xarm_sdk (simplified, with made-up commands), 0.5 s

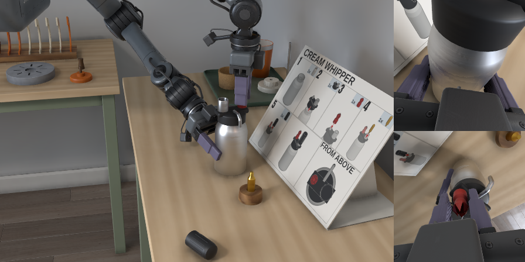R 573 -59 1043, 0 0 -100, -25 -97 0, 30. L 546 -66 907, 61 -68 -40, -75 -66 0, 78. Base. Camera 492 -1244 1549, -2 89 -45, 100 2 0
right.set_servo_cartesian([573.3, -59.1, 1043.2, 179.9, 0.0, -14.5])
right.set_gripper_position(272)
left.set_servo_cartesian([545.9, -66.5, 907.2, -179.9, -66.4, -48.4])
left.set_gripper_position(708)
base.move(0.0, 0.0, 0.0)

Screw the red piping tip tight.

right.set_servo_cartesian([573.2, -59.5, 1043.7, 180.0, 0.0, -13.8])
right.set_gripper_position(131)
left.set_servo_cartesian([546.0, -66.8, 907.4, -180.1, -66.2, -48.5])
left.set_gripper_position(619)
base.move(0.1, 0.1, 0.0)
